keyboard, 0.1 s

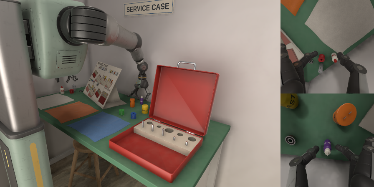R 23 434 1207, 1 100 1, -90 0 43, 43, tips 0 -31 145, 23 100 131, 0 30 146, -23 100 131. L -599 345 1330, -1 100 0, -100 -1 -3, 52, tips 0 36 145, 23 -103 129, 0 -34 146, -23 -103 129. Base. Camera 481, 1 31 95, 100 -2 0

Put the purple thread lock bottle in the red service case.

R> x9 middle 0 -1 0
